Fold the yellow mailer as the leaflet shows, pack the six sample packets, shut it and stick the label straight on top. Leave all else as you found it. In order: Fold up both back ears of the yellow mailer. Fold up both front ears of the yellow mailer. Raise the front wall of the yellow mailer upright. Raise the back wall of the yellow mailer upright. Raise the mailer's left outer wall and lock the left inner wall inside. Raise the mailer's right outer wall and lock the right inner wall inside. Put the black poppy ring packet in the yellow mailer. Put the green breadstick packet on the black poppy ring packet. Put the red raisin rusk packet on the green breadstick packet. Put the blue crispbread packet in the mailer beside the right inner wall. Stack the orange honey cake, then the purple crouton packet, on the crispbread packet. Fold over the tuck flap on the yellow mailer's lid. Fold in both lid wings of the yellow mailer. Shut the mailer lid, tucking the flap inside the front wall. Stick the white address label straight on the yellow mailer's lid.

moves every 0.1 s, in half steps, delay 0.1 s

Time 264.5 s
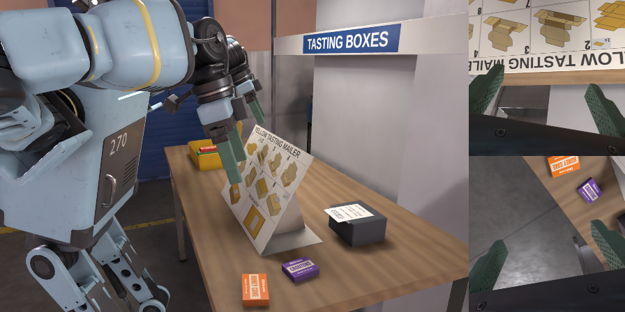C518 R502547382526597498509499600098e435496322 L520549500542591496509500600095e476501573

B494486456
B495488463
B496491470
B497493477
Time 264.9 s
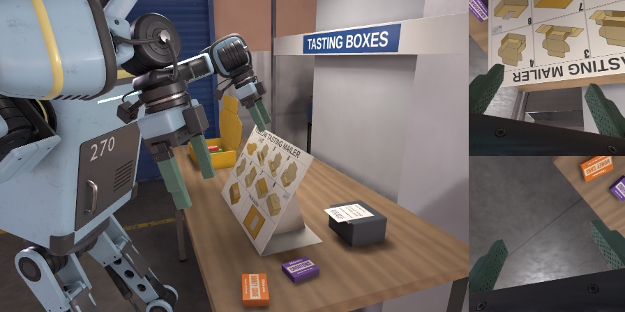C518 R485547360525597494524499597098e413496313 L521549474541591490524500597095e487501556

B498495485
B499497492
hold
hold
